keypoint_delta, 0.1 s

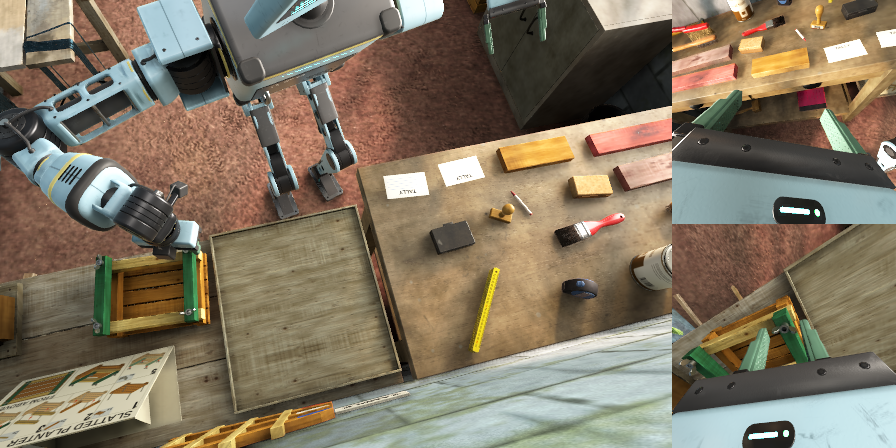R -302 831 231, -2 100 0, 100 2 -4, 43. L 484 781 765, 26 58 -78, -92 39 -2, 110. Base. Camera 964, 3 94 33, 100 -3 0

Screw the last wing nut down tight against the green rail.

R501500499506500471494500531 L500500500 B500500500
